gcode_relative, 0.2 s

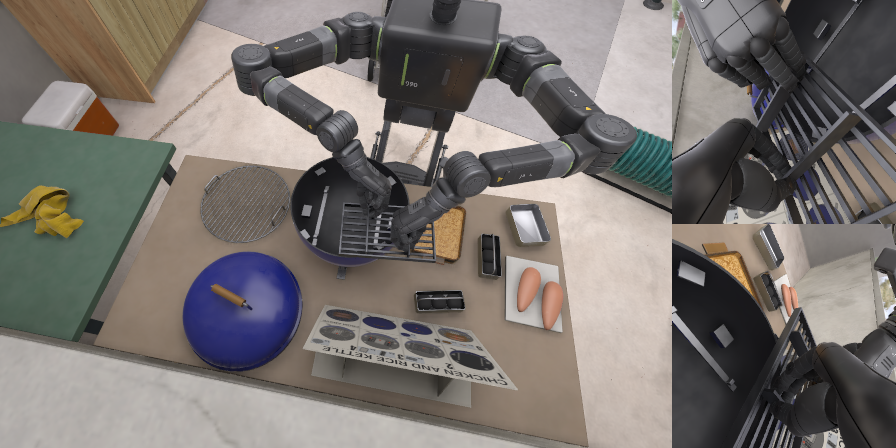R 511 -62 245, 52 0 -85, -15 98 -9, 0, tips 16 39 124, 24 52 125, 7 52 126, -10 43 56, -22 42 51. L 573 49 242, 40 18 -90, -24 97 9, 0, tips 14 -38 124, 17 -51 124, 5 -52 126, -10 -43 56, -22 -41 51. Base. Camera 918 -7 973, -43 -16 -89, -28 96 -3

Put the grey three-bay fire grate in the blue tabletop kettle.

T1 G91 G1 X-0.2 Y-1.0 Z0.0 A0.2 B-0.1 C0.0 S0.0
T2 G91 G1 X-0.3 Y-1.0 Z0.2 A0.0 B0.0 C0.0 S0.1
T2 M100 (thumb) -1.4 0.0 -1.0
T2 M100 (index) 0.0 0.8 -0.9
M100 (base) -33.7 -36.5 -2.8
